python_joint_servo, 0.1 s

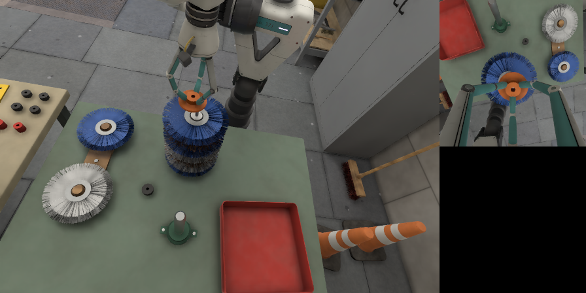R joints 123 53 -89 118 -65 102 12, 376 -159 348, 0 0 -100, -56 -83 0, 29, tips 0 -21 199, 18 11 199, -18 10 199. Torso joints 287. Base. Camera 785 -73 782, -54 3 -84, -22 96 17
arm.servo_j([2.141, 0.920, -1.559, 2.054, -1.128, 1.779, 0.207])
arm.gripper.move(0.029)
arm.move_thumb(0.000, -0.021, 0.199)
arm.move_index(0.018, 0.011, 0.199)
arm.move_middle(-0.018, 0.010, 0.199)
torso.move(0.287)
base.move(0.000, 0.000, 0.000)

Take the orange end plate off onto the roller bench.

arm.servo_j([2.134, 1.013, -1.588, 2.009, -1.178, 1.809, 0.067])
arm.gripper.move(0.014)
arm.move_thumb(0.000, -0.011, 0.196)
arm.move_index(0.004, 0.002, 0.194)
arm.move_middle(-0.004, 0.003, 0.194)
